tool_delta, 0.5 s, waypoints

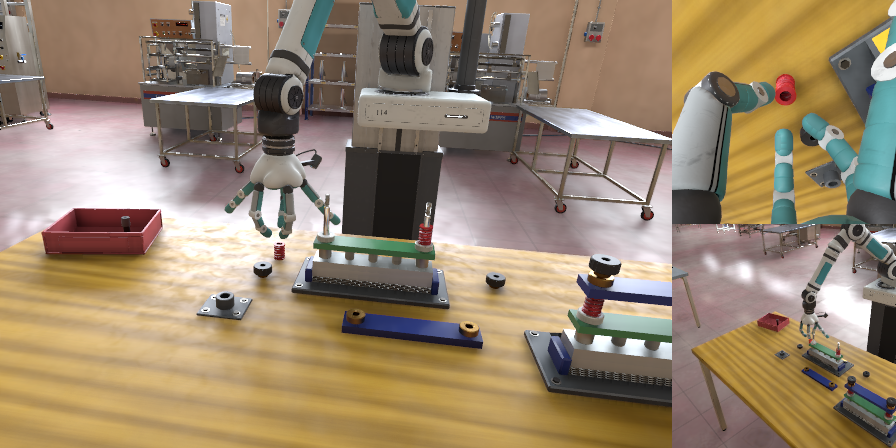R -98 343 844, 0 100 0, -13 0 -99, 36, tips 0 -26 147, 109 -36 133, 15 21 147, -16 21 147, -113 -37 129. Camera 411, 2 37 93, 100 -4 0

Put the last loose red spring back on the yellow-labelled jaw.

R502500544500500500498t500501500i502499498m500499500r501499500l500500500
